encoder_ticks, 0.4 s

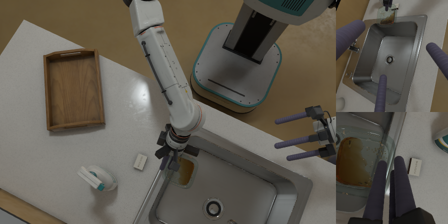R joints 106 28 67 84 55 67 -21, 813 -111 107, 58 0 -81, 75 -39 53, 17. L joints 144 70 44 121 112 37 -47, 610 173 266, 50 -67 -55, -86 -42 -28, 116. Torso joints 760. Camera 869 -84 1158, -21 -9 -97, -44 90 1
3253,2366,2811,2998,2674,2811,1810,17,3682,2840,2554,3422,3327,2464,1513,116,760

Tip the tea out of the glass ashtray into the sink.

3287,2277,2770,2965,2580,2834,1768,7,3682,2841,2553,3423,3327,2463,1513,116,760
